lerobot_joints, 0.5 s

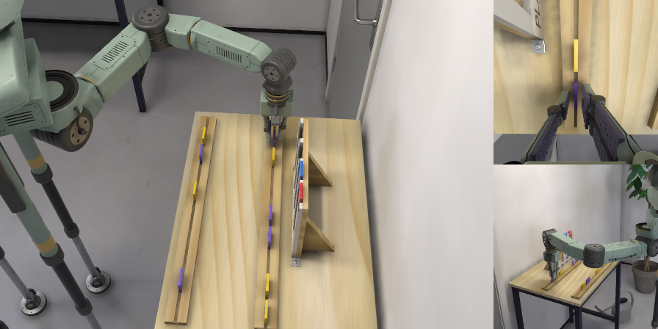R joints -46 96 88 96 84 91 62, 757 -24 58, 0 0 -100, -92 38 0, 20. Torso joints 619. Base. Camera 368 -939 1156, 20 59 -78, 95 -32 0
{"j1.pos": -45.6, "j2.pos": 95.7, "j3.pos": 88.3, "j4.pos": 96.0, "j5.pos": 84.1, "j6.pos": 91.2, "j7.pos": 62.1, "grip.pos": 17, "t1.pos": 618.7, "forward.pos": 0.0, "left.pos": 0.0, "turn_left.pos": 0.0}

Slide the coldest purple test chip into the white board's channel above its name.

{"j1.pos": -45.6, "j2.pos": 95.3, "j3.pos": 88.8, "j4.pos": 96.1, "j5.pos": 84.5, "j6.pos": 90.7, "j7.pos": 62.1, "grip.pos": 0, "t1.pos": 618.8, "forward.pos": 0.2, "left.pos": 0.2, "turn_left.pos": 0.0}
